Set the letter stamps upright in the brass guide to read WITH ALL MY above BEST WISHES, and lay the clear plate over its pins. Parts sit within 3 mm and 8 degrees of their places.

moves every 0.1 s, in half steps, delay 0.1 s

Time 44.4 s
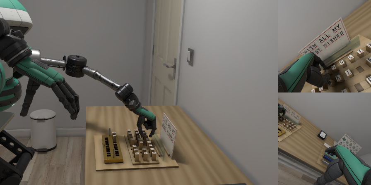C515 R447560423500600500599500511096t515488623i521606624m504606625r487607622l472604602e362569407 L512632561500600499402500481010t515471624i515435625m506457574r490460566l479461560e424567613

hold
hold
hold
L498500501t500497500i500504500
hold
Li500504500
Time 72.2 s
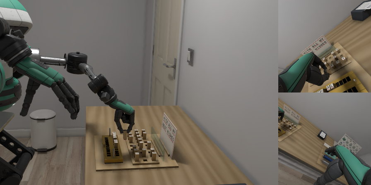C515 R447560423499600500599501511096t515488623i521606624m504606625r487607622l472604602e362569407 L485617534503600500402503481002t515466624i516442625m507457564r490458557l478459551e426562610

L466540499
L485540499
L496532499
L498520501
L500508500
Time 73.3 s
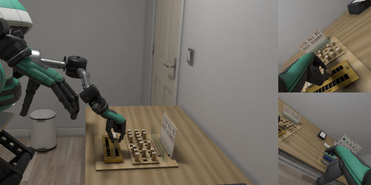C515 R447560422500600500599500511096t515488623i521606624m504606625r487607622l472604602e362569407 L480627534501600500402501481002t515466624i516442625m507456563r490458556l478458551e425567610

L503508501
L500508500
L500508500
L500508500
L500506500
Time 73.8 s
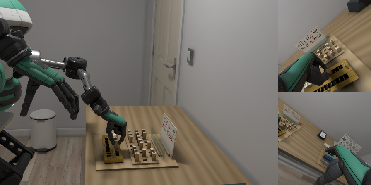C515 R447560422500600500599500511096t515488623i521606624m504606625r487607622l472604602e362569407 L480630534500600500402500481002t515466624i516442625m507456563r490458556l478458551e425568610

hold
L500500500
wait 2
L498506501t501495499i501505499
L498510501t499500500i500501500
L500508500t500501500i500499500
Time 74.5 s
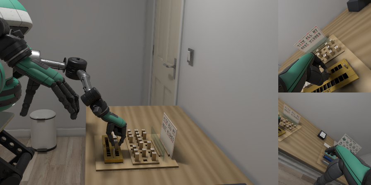C515 R447560422500600500599500511096t515488623i521606624m504606625r487607622l472604602e362569407 L480631534500600500402500481003t515467624i516441625m507456563r490458556l478458551e425569610

L500504500t500502500i500499500
L500500500t501502500i500498500
L500496500t500502500
L500490500i499498500m500500501
L498486501i500498500m500501505r500502503l500501501
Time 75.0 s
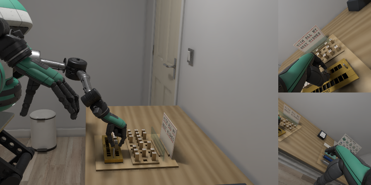C515 R447560423500600500599500511096t515488623i521606624m504606625r487607622l472604602e362569407 L480631534500600500402500481007t515470624i516439625m507456564r490458556l478458551e425569610

L502478506t500501500i500497500m500501504r500502506l501502505e500484506
L508472512i500498500m500502505r500501505l500502504e500480513
L523480534m499500506l501501506e494486525
L538494561498502501500r500500502e489494540
L551498579m499499504r500500502l501501504e483494548
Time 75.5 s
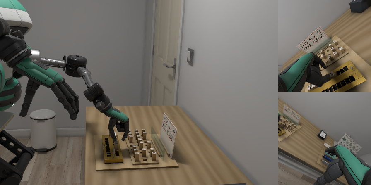C515 R447560422500600500599500511096t515488623i521606624m504606625r487607622l472604602e362569407 L485626541500600499402500482009t515470624i516436625m506457572r490460562l479460558e424566615

L557502590r500500502l500500502e481496547
L560498593r500500502l500500501e479494543
L557500588499502498500r500500502e483496536
L546512571
L532524550
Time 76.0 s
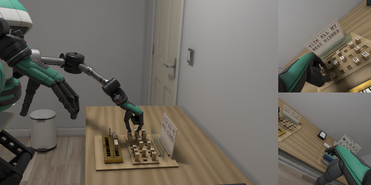C515 R447560423500600500599500511096t515488623i521606624m504606625r487607622l472604602e362569407 L500628565500600499401500483009t515470624i516436625m506457574r490460565l478461559e419565625

L518526526
L505522509
L498514501
L499508498
hold
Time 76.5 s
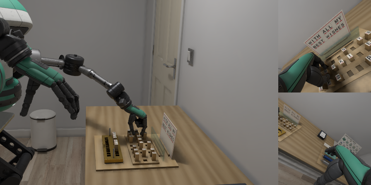C515 R447560422500600500599500511096t515488623i521606624m504606625r487607622l472604602e362569407 L502633568500600499401500483009t515470624i516436625m506457574r490460566l478461559e419567625

hold
hold
L498500501t500496500i500505500
L496500501
Lt500496500i500505500
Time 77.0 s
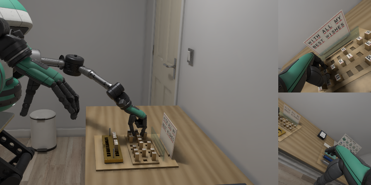C515 R447560423500600500599500511096t515488623i521606624m504606625r487607622l472604602e362569407 L502633568500600499401500483005t515468624i516439626m506457574r490460566l478461559e418568626

Li500503499
L500498500t500494499i501507498m500500499r500500499l500500499
L500496500t501490497i502510497m500500497r500500497l501500497
L500486500t501489497i502510497
L499474498t501488496i501511496m500500497r500500497l501499497
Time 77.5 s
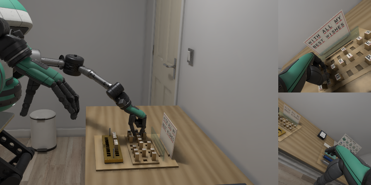C515 R447560423500600500599500511096t515488623i521606624m504606625r487607622l472604602e362569407 L502632568500600499401500483002t515466624i516442625m506456572r490460563l479461557e418567626

L493452487m500500497r500500497l501500498
L486436473m500500497l500500498e506470498
L478440455m500500497r500500497l500500498e511470488
L470456439e515480476
L465476430502500499500t501489497m500500497r500499497l500499498e517490469
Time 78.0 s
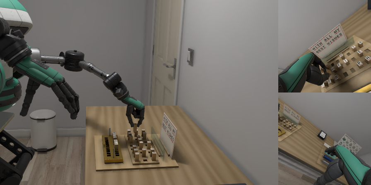C515 R447560423500600500599500511096t515488623i521606624m504606625r487607622l472604602e362569407 L497618559501600499401500483002t515466624i516442625m506456568r490460559l479460554e420561624

L464492428502498499500
L464498428m500500497l500499498
L464498428
L464498428i502510497m500499498r500499499
L465502430e516500450
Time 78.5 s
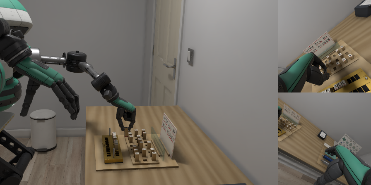C515 R447560423500600500599501511096t515488623i521606624m504606625r487607622l472604602e362569407 L488617539501600499402501482002t515466624i516442625m506456564r490459557l478459552e425562613

L467520435e513506453
L472536444501498497500t501490497m500500499r500499499l500499499e509516454
L480542462t501491497i501510497
L491534480i501509497r499498499
L496524495t501492497
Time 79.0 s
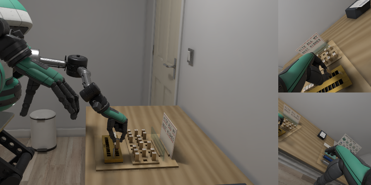C515 R447560422500600500599500511096t515488623i521606624m504606625r487607622l472604602e362569407 L481625526502600500402502481002t515466624i516441626m506455563r490457556l478458551e427565602

L500512500t501492498i501508498
L500504500
Lt501490497i501510496
L500500500t501491498i501509497
Lt501493498i501507498
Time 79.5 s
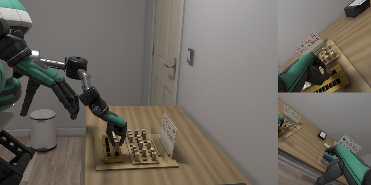C515 R447560422500600500599500511096t515488623i521606624m504606625r487607622l472604602e362569407 L481627526502600500402502481002t515466624i516442625m506455563r489457555l478458551e427566602

Li501507498m500500501r500501501l501501501
L500504500499500498500
L500506500501500496500t501495498i501506498
L498508501t501495499i501505498m500500502r500500501l501500501
L498508501t501495499r500500502l500500502
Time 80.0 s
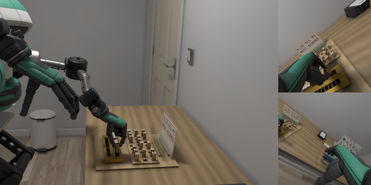C515 R447560422500600500599500511096t515488623i521606624m504606625r487607622l472604602e362569407 L481628526504600500402504481003t515466624i516441625m506455564r490458557l478459552e427567602

L500510500t501492498i501508498
L500510500t501489497i501511497r500500499l501500500
L500506500m500500499l500500499
L500502500m500500498r500499498l500500498
Lt501492498i501508498
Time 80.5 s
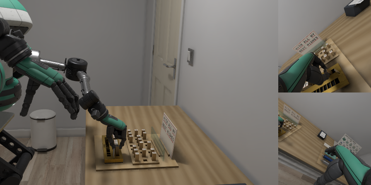C515 R447560422500600500599500511096t515488623i521606624m504606625r487607622l472604602e362569407 L481630526504600500402504481002t515466624i516442626m506455564r490458557l478459552e427568602

Lt501494498i501506498m501500500l501500500
Lt501496499i501505499m500500502r500501502l501500501
Li501504499m500501503r500501503l501501502
L500500500t500497499i500502499m500500502r500500502
L500504500t500499500i500501500m500500499r500500499l500500499
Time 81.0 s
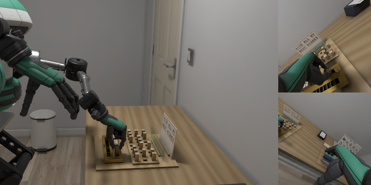C515 R447560423500600500599500511096t515488623i521606624m504606625r487607622l472604602e362569407 L481630526504600500402504481003t516466624i516441626m507456566r490458559l479460553e427568602

L500508500t500501500i499500500
L500508500t500501500i500499500m500500498r500500498
Lt500502500r500499499
Lt500502500i500497500
L498498501t500503500i499496500
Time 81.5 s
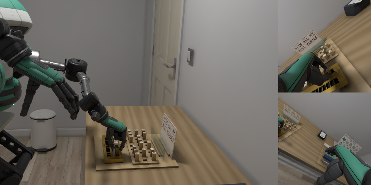C515 R447560422500600500599500511096t515488623i521606624m504606625r487607622l472604602e362569407 L481632526504600500402504481006t515469625i516439626m507456564r490457557l478459552e427569602

L498490501t500502500m500500502r500501502l500500502
L500480500t500501500m500500504l501501505
L504470501i500500499r500503504e503480503
L513464502m500503505r500503504l500501502
L537476502m499502505r500502504l500500502
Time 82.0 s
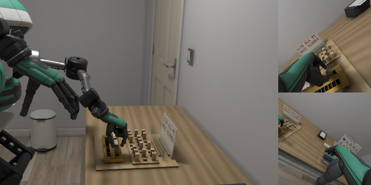C515 R447560423500600500599500511096t515488623i521606624m504606625r487607622l472604602e362569407 L483626526504600500402504481009t515471625i515436625m507457568r490460561l479460556e427566602

L564492501499502503500r500500502
L583500500r500500502
L594500503499502503500m500499502r500500502l500500502e504498456
L597498504r500500502e503496444
L592500503498502501500e501500436
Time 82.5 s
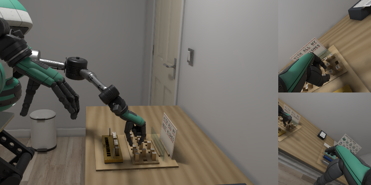C515 R447560423500600500599500511096t515488623i521606624m504606625r487607622l472604602e362569407 L505625527501600500402501483009t515471625i515436625m506457573r490461565l478460559e428565591

L575514501m500499502r500499501l501501501
L553526500m500499501
L528530501
L509528501
L501518502
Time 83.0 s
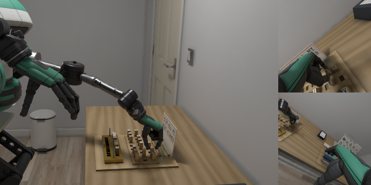C515 R447560422500600500599500511096t515488623i521606624m504606625r487607622l472604602e362569407 L517631527500600499401500483009t515471625i515436625m506456574r490460566l479461560e427569578

L500512500
hold
hold
hold
hold
Lt500494500i501504500
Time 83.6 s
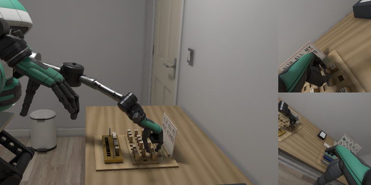C515 R447560422500600500599500511096t515488623i521606624m504606625r487607622l472604602e362569407 L517633527501600499401501483009t515471625i515436625m506456574r490460566l479461560e427570578

hold
Li500504500
Lt500497499i500503499
Lt501493498i501507498m500500498r500500498l500500498
Lt501489496i502511496m500500497r500500497
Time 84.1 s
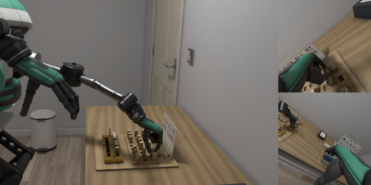C515 R447560422500600500599500511096t515488623i521606624m504606625r487607622l472604602e362569407 L517633527501600499401501483003t515466625i516440625m506456574r490460566l479461560e427570578

L500492500m500500497r500500497l501500497
L500478500t500489497m500500497r500500497
L491458499m500500497r500500497l501499497
L475436496t501489497m500500497r500500497
L451428494m500500497r500500497l500500498
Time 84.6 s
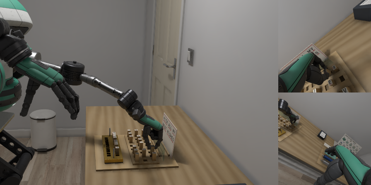C515 R447560422500600500599500511096t515488623i521606624m504606625r487607622l472604602e362569407 L515626527501600499401501483001t515465624i516441625m506456569r490460561l479460555e428566583

L426440490m500500497r500500497l500500498e507466561
L411462487500498500500e504472554
L404484485m500500497r499499498l500499498
L406504486503498501500
L415520488
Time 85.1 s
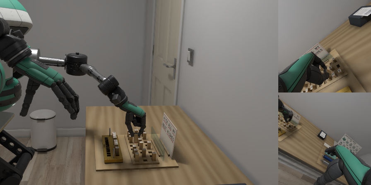C515 R447560423500600500599500511096t515488623i521606624m504606625r487607622l472604602e362569407 L494615523503600499402502482001t515465624i516441625m507456565r490460557l479460552e429561597

L433534490m500499498r500498499l500499499
L460544495
L482542498e499514496
L495532498e499508496
L499520498e499506496
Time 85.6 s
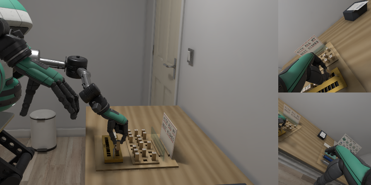C515 R447560423500600500599500511096t515488623i521606624m504606625r487607622l472604602e362569407 L482624521502600500402502482002t515465624i516441625m507455562r490458556l478459551e428565598

L500514500
hold
L498502501
hold
hold
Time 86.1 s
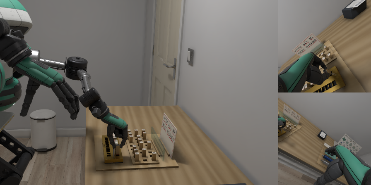C515 R447560422500600500599500511096t515488623i521606624m504606625r487607622l472604602e362569407 L482627521502600500402502482002t515465624i516441625m507455562r490458556l478459551e428566598

hold
L500502500
L500504500
L498506501
L498508501
L500508500
L500508500
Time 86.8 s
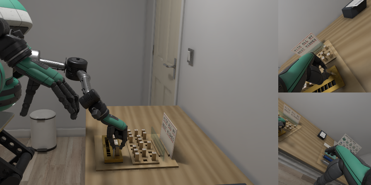C515 R447560423500600500599500511096t515488623i521606624m504606625r487607622l472604602e362569407 L482629521502600500402502482002t515465624i516441625m507455562r490458556l478459551e428567598

L500508500
hold
hold
hold
L498504501t501494499i500505499
L500510500t501500500i500501500
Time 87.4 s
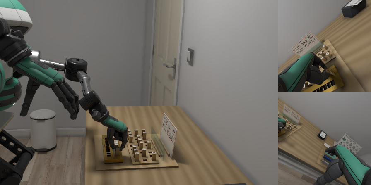C515 R447560422500600500599500511096t515488623i521606624m504606625r487607622l472604602e362569407 L482630521502600500402502482002t515465624i516440625m507455562r490458556l478459551e428568597

L500508500t500501500i500499500
L500504500t500502500i501499500
L500500500t500502500i500498500
L501496502
L500492500t500502500m500500501
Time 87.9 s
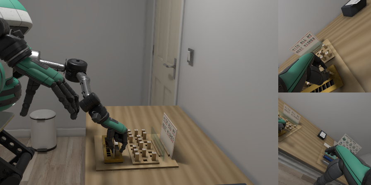C515 R447560422500600500599500511096t515488623i521606624m504606625r487607622l472604602e362569407 L482632521502600500402502482006t515468625i516438625m507455562r490458556l478459551e427568597

L501488502t500502500m500500502r500502503l500501504
L500480506500510500500i499499500m500501507r500502506l500501503
L502472512500522500500m500501505r500501505l501502506
L507474521500532500500m500501507r500500503
L510480528500536500500t500501500m500500505r500500502l501501504e493478553
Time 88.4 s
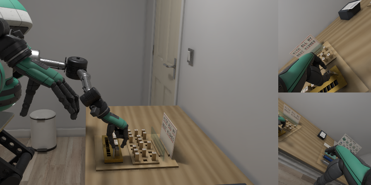C515 R447560422500600500599500511096t515488623i521606624m504606625r487607622l472604602e362569407 L483626524502600500400502496008t515470625i515436625m507456569r490460562l479461557e427566604

L511488532500538500500m499500505r500500502l500500502
L509496533500538500500r500500502
L511498532500538500500r500500502l500500501
L511500532501538502500m500500501r500500502
L510500535499538503500
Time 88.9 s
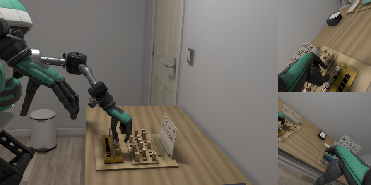C515 R447560423500600500599500511096t515488623i521606624m504606625r487607622l472604602e362569407 L486625533502600500405502532009t515470625i515436625m506457574r490460565l479461559e423563617

L510500535498538501500
L512500534500538500500e485490531
L511498532500538500500
L511498532500538500500
L511500532500538500500
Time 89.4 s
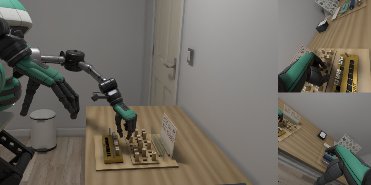C515 R447560422500600500599500511096t515488623i521606624m504606625r487607622l472604602e362569407 L489625542501600500423501564009t515470625i515436625m506457574r490460566l479461560e419562625

L512500534500538500500
L512500534501538502500
L511498532501538502500
L509500533500538500500
L509500533500538500500
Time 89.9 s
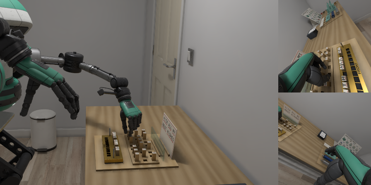C515 R447560422500600500599500511096t515488623i521606624m504606625r487607622l472604602e362569407 L492625551500600499450501586009t515470625i515436625m506457574r490460566l479461560e418565627

L511502532500540500500
L511516530500540500500
L509530526500536500500
L506532517500526500500
L503528509502516499500
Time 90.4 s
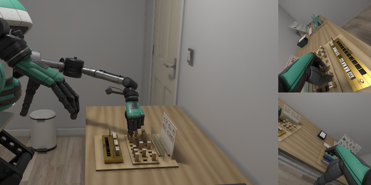C515 R447560423500600500599500511096t515488623i521606624m504606625r487607622l472604602e362569407 L494630558500600499480501598009t515470625i515436625m506457574r490460566l479461560e419571622

L501520504502508499500
L501510502
hold
hold
L500500500
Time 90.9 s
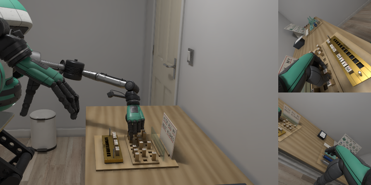C515 R447560423500600500599500511096t515488623i521606624m504606625r487607622l472604602e362569407 L495633558500600499484501599009t515470625i515436625m506457574r490460566l479461560e420573620

hold
Lt500496500i500502500
Lt500495500i500505500
Lt500497500i500503500
Lt501494499i501505499m500500499l500500499
Lt501490497i502508497m500500497r500500497l500500498
Lt501487496i502511496l501500497
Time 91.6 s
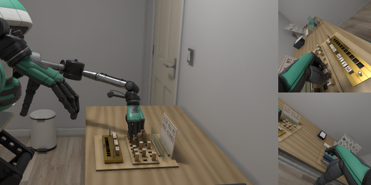C515 R447560423500600500599500511096t515488623i521606624m504606625r487607622l472604602e362569407 L495633558500600499484501599003t515466625i516440625m506456574r490460566l479461559e420573620

L500498500t501489496m500500497r500500497
L500492500m500500497r500500497l501499497
L498482501500498500500m500500497r500500497
L496468499500488500500m500500497r500500497l500500498e497478520
L492458501500478500500m500500497r500500497l500500498e489470536
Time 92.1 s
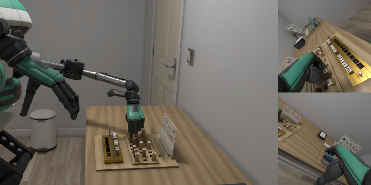C515 R447560422500600500599500511096t515488623i521606624m504606625r487607622l472604602e362569407 L494630558500600499482501598001t515465624i516441625m506456569r490460561l479460555e419570622

L482454504500470500500
L476456504498464501500m500500497r500499498l500499498
L476464504498462501500
L475476502500462500500m500500497r499499498
L475488502500462500500
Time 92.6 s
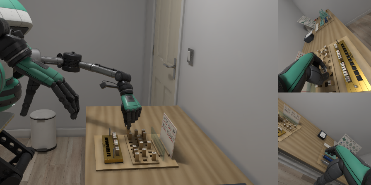C515 R447560423500600500599500511096t515488623i521606624m504606625r487607622l472604602e362569407 L489620559501600499453501588001t515465624i516441625m506456565r491459558l479459552e413563635

L476496504500462500500m500499498r499499499l500499499
L476500504500462500500e481478524
L475500502498462501500
L475498502498462501500t501490497r500498499
L476500504500462500500
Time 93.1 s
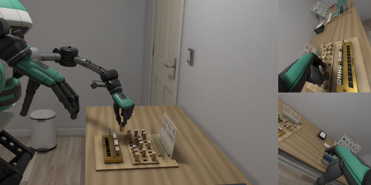C515 R447560423500600500599500511096t515488623i521606624m504606625r487607622l472604602e362569407 L483619560501600499425501566002t515465624i516441625m506455563r490458556l478458551e408558641

L476500504500462500500
L475500502500462500500
L475500502501462502500
L476500504501460502500
L476500504500460500500e503498497
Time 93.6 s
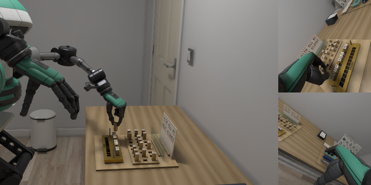C515 R447560423500600500599500511096t515488623i521606624m504606625r487607622l472604602e362569407 L476619561501600499406501535002t515465624i516441625m506455563r490457556l478458551e407559642

L475500502500462500500
L475508502500462500500
L476520504500462500500
L478528504500462500500
L480530503500464500500
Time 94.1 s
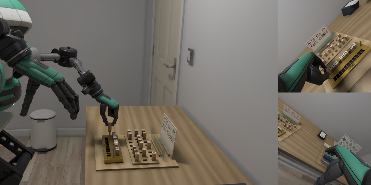C515 R447560423500600500599500511096t515488623i521606624m504606625r487607622l472604602e362569407 L470622562502600499400502499002t515465624i516441625m506455563r490457556l478458551e408562640

L485526501501474502500
L494518500501484502500
L498512501
hold
L500502500
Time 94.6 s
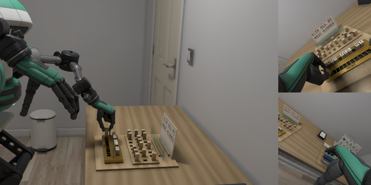C515 R447560422500600500599500511096t515488623i521606624m504606625r487607622l472604602e362569407 L467627562501600500402501481002t515465624i516441625m506455563r490457556l478458551e410565638

Le502494499
hold
hold
L497504499502500499500
L497506499504500499500
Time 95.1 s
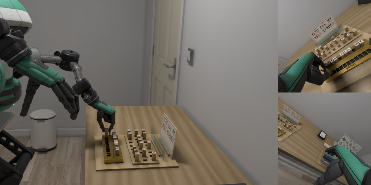C515 R447560422500600500599500511096t515488623i521606624m504606625r487607622l472604602e362569407 L467627562502600500402501481002t515465624i516441625m506455563r490457556l478458551e411564637

L498508501
L500508500
L500508500
L500508500
L500506500
